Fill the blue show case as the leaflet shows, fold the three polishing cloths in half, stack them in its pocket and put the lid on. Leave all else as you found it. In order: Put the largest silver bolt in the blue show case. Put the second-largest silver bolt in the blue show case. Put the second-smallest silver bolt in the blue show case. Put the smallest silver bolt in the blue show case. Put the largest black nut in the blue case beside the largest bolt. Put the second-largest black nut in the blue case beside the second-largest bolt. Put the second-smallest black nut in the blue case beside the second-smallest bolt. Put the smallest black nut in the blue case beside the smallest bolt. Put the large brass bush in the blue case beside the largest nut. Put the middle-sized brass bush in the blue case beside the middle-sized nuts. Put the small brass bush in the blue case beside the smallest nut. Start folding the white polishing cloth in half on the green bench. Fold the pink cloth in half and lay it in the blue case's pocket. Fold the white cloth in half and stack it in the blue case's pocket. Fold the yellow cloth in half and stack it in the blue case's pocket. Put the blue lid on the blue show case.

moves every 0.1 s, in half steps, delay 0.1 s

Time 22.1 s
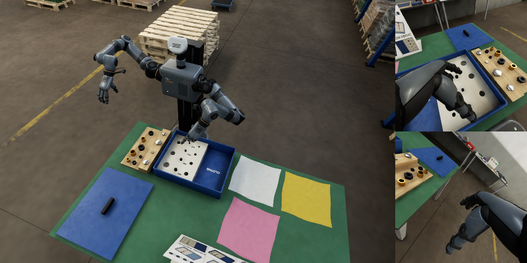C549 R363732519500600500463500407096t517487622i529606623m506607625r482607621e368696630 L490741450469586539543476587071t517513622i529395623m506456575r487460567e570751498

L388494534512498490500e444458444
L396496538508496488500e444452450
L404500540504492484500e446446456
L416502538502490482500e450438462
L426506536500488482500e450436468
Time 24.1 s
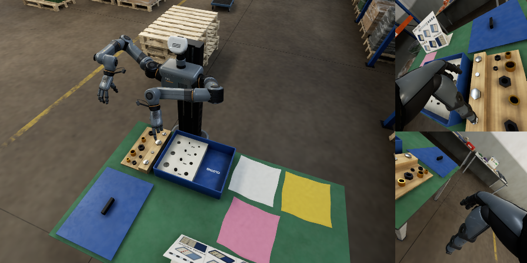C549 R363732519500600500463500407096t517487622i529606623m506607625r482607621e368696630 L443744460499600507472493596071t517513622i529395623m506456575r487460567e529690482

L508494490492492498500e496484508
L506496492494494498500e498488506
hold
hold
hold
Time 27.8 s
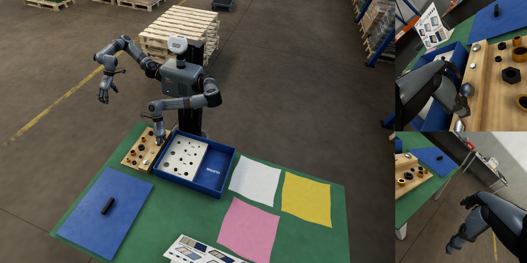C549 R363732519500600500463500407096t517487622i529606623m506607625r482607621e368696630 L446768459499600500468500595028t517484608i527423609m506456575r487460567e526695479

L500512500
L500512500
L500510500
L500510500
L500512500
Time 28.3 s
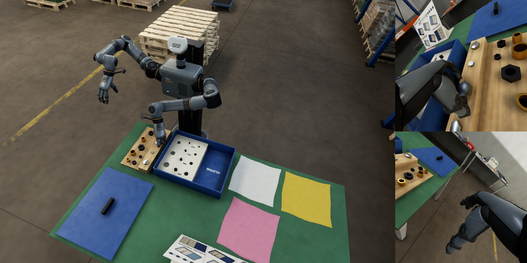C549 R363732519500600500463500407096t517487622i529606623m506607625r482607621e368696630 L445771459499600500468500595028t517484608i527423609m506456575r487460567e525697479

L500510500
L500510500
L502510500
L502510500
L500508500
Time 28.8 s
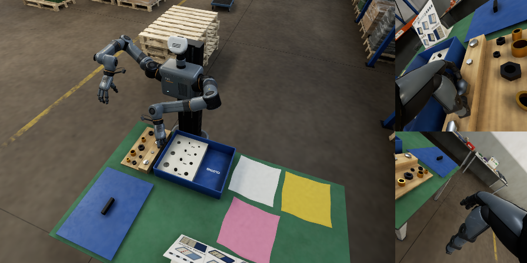C549 R363732519500600500463500407096t517487622i529606623m506607625r482607621e368696630 L445774459499600500468500595028t517484608i527423609m506456575r487460567e525698478

L500506500
L500500500
hold
hold
Li500500501
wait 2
Lt500496500i500504500
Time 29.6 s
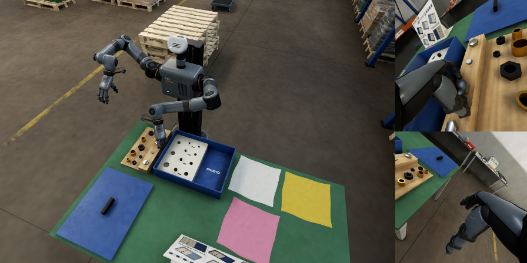C549 R363732519500600500463500407096t517487622i529606623m506607625r482607621e368696630 L445775459499600500468500595028t517484608i527423609m506456575r487460567e525699478

L500500500t500495500i500505500
Li500505500
Lt500497500i500505500
Lt500502500i500505500
Li500505500
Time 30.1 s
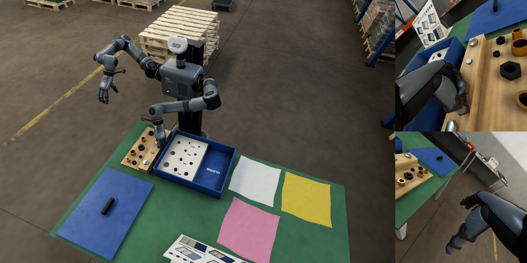C549 R363732519500600500463500407096t517487622i529606623m506607625r482607621e368696630 L445775459499600500468500595021t517480608i526430609m506456575r487460567e525699478

Lt500500499i500501499
Lt501494499i500504498m500500498r500500498
Lt501490498i500508496m500500497r500500497
Lt501490498i500509496m500500497r500500497
Lt501489498i499511496m500500497r500500497
Lm500500497r500500497
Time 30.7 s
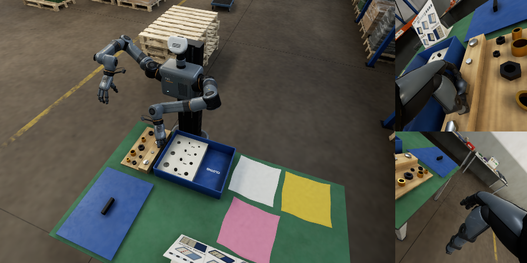C549 R363732519500600500463500407096t517487622i529606623m506607625r482607621e368696630 L445775459499600500468500595018t517479607i526432608m506456572r487460563e525699478

Lm500500497r500500497
Lt501490497m500500497r500500497
hold
Lm500500497r500499498
hold
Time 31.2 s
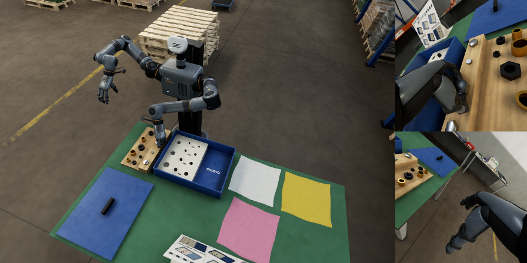C549 R363732519500600500463500407096t517487622i529606623m506607625r482607621e368696630 L445775459499600500468500595018t517478608i526432609m506456567r487460559e525699478

Lm500500497r500499498
hold
hold
L500496500m500499499r500499499
L500492500
L500486500
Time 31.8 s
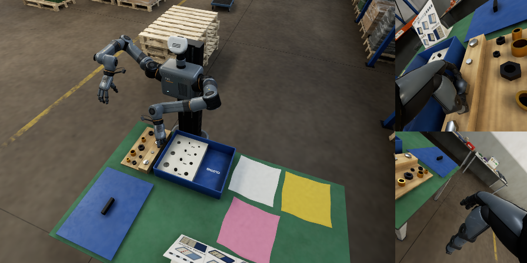C549 R363732519500600500463500407096t517487622i529606623m506607625r482607621e368696630 L445774459499600500468500595018t516478608i526432609m506456564r487458557e525699478

L502482500
L500480502
L500476502
L500472500
L500470500
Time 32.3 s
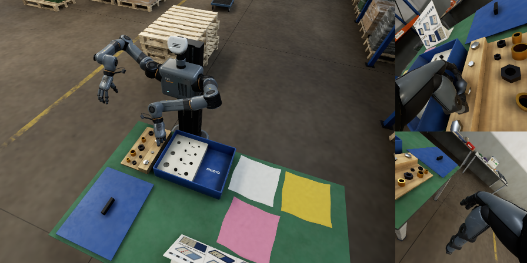C549 R363732519500600500463500407096t517487622i529606623m506607625r482607621e368696630 L445770459499600500468500595018t516478608i526432609m506455563r486458556e526697479

L500470500
L500470500
L502470498
L504470496
L506470496
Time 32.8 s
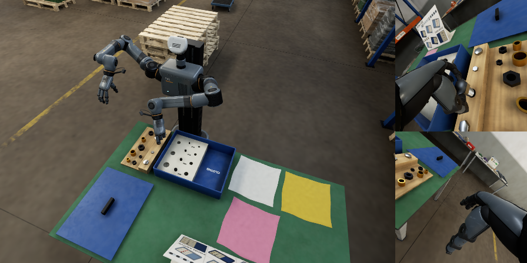C549 R363732519500600500463500407096t517487622i529606623m506607625r482607621e368696630 L446762459499600500468500595018t516478608i526432609m506455563r486458556e528694480

L506470496
L506474494e508484508
L508478494
L506480496
L506482496
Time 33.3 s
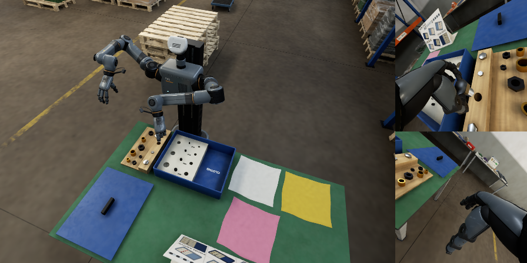C549 R363732519500600500463500407096t517487622i529606623m506607625r482607621e368696630 L447755457499600500468500595018t516478608i526432609m506455563r486458556e530691481

L506484496
L504486496
Lt503491497
hold
hold
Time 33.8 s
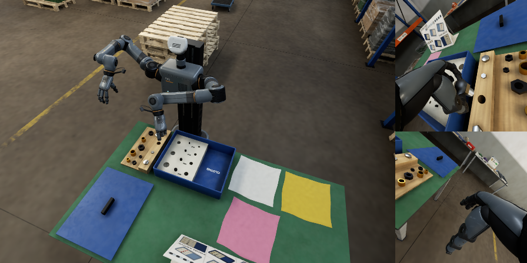C549 R363732519500600500463500407096t517487622i529606623m506607625r482607621e368696630 L448752456499600500468500595018t516478608i526432609m506455563r486458556e532690482

L506496494
L512494488500496500500
L518492480500494500500
L522492474500494500500
L526490470500492500500
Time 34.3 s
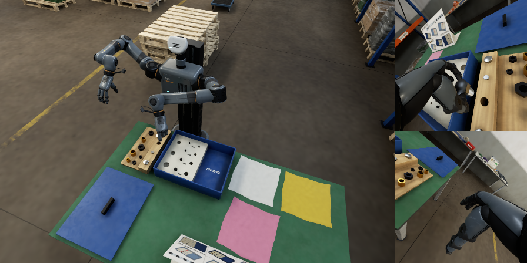C549 R363732519500600500463500407096t517487622i529606623m506607625r482607621e368696630 L451751454499600500466500594018t517478608i526432609m506455563r486458556e533690482

L530490466498492500500
L536490458498490498500
L542492452500488498500
L546494446500486500500e522500506
L548496444500486500500e520500506
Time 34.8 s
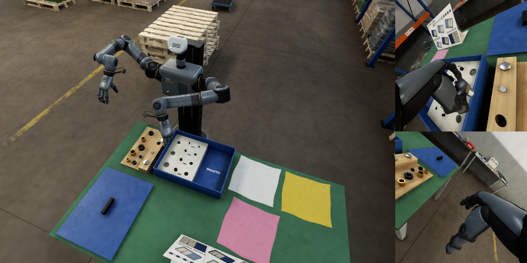C549 R363732519500600500463500407096t517487622i529606623m506607625r482607621e368696630 L460749443500600500458500591018t517478608i526432609m506455563r486458556e539691483

L548496442498486500500e520506504
L550502442498486500500e518508502
L550502442500484502500
L550500442500484502500
L552500442498486500500
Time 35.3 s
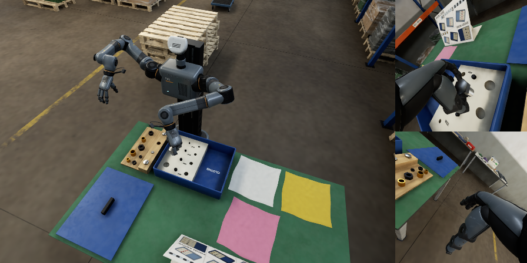C549 R363732519500600500463500407096t517487622i529606623m506607625r482607621e368696630 L473749427500600500445500584018t517478608i526432609m506455563r486458556e544693484

L550500442498486500500
L548502444498486500500
L546502446498486500500e496504496
L540508452500488500500
L532516462500490500500
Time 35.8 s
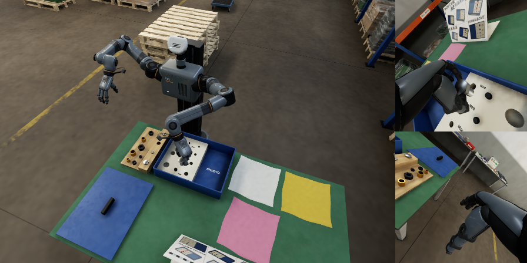C549 R363732519500600500463500407096t517487622i529606623m506607625r482607621e368696630 L487750410499600500434500575018t517478608i526432609m506455563r486458556e545696483

L522526474498492500500
L512532486
L504532496
L502528502
L500520502
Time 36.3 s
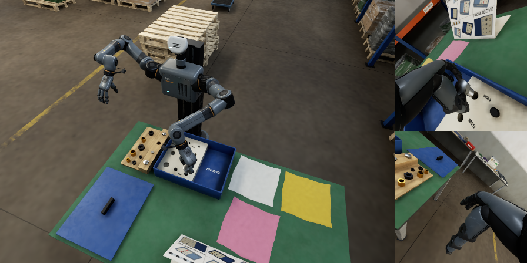C549 R363732519500600500463500407096t517487622i529606623m506607625r482607621e368696630 L492758404499600499430500571018t517478608i526432609m506455563r486458556e544699482

L500514500
hold
hold
L500496502
hold
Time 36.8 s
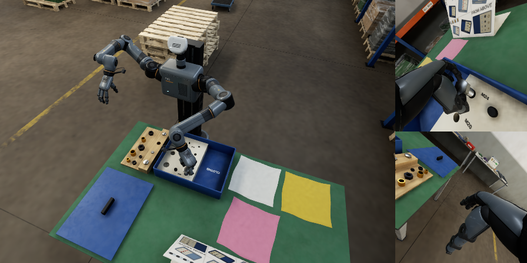C549 R363732519500600500463500407096t517487622i529606623m506607625r482607621e368696630 L492762404499600499430500571018t517478608i526432609m506455563r486458556e544701481

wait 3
L498498502
L498500504
L498502504
L500504502
L500504500
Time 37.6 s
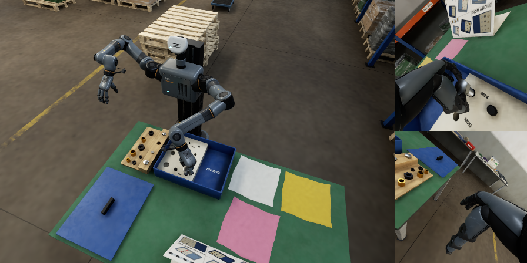C549 R363732519500600500463500407096t517487622i529606623m506607625r482607621e368696630 L491762404499600499430500571018t517478608i526432609m506455563r486458556e545701481

L500504500
L500504500
L500504502
L500502502
L500502500
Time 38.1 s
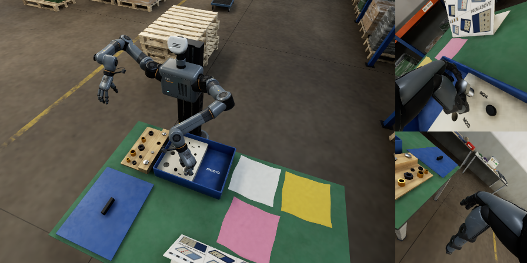C549 R363732519500600500463500407096t517487622i529606623m506607625r482607621e368696630 L491764404499600499430500571018t517478608i526432609m506455563r486458556e544701481

L500504500
L500506500
L500506502
L500508502
L502508500
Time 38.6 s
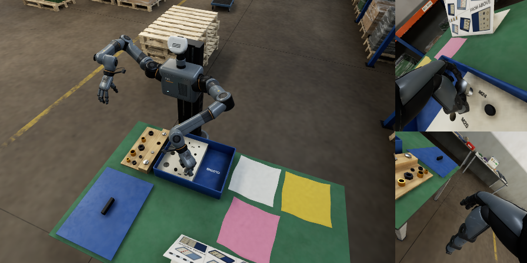C549 R363732519500600500463500407096t517487622i529606623m506607625r482607621e368696630 L491766404499600499430500571018t517478608i526432609m506455563r486458556e544702481

L502508500e498498500
L500508500e496496500
L500508502
L500510502
L500510500
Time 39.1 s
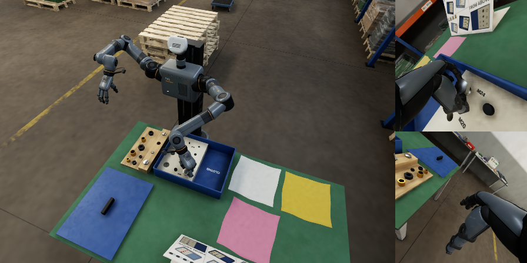C549 R363732519500600500463500407096t517487622i529606623m506607625r482607621e368696630 L491769404499600499430500571018t517478608i526432609m506455563r486458556e544702480

L500508500
L500508502
L500508502
L500508500
L500506500
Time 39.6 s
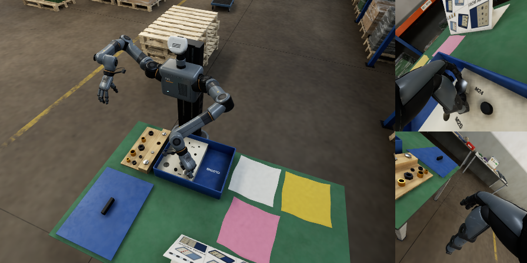C549 R363732519500600500463500407096t517487622i529606623m506607625r482607621e368696630 L491772404499600499430500571018t517478608i526432609m506455563r486458556e544704480

hold
L500500502
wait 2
L500502500t501495499i500506498
Lt500500501i500501500
Lt500501500i500499500
Lt500502500i500499500
Lt500503500i500498500
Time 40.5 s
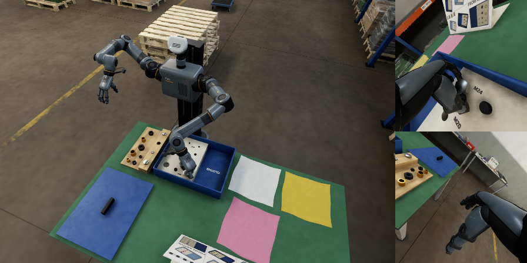C549 R363732519500600500463500407096t517487622i529606623m506607625r482607621e368696630 L491773404499600499430500571021t517479608i526430610m506455563r486458556e544704480

Lt500503500i500498500
Lt500506500i501493499m500501504r500501504
Lt500506500i501493499m500500506r500502506
Lm500500506r500502508
Lt500503500i500499500m500500506
Li500501500m500501505r500500504
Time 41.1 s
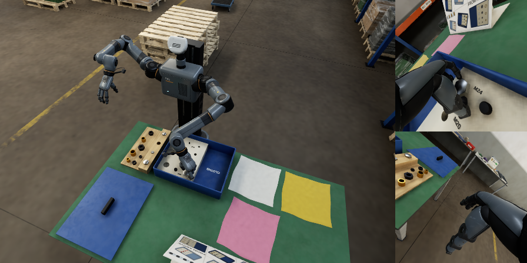C549 R363732519500600500463500407096t517487622i529606623m506607625r482607621e368696630 L492773404499600499430500571031t517486608i527422609m506455569r487460562e544704480

Lt500501499i500502500m500501504
Lt500500499m500500502
hold
Lt500500499
L500496500
L500486500t500500499
L500476500t500499499
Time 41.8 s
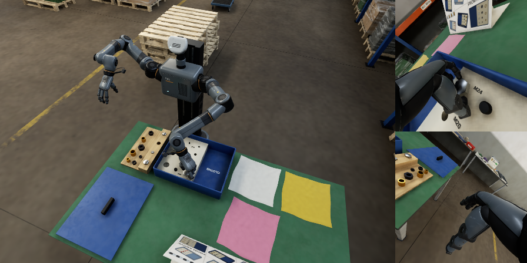C549 R363732519500600500463500407096t517487622i529606623m506607625r482607621e368696630 L491773404499600499430500571029t517485608i527424609m506456574r487460566e544704480

L502468500t500499500
L500460500t500499500
L496452500
L484452504500502500500
L466458510502508500500e484480502
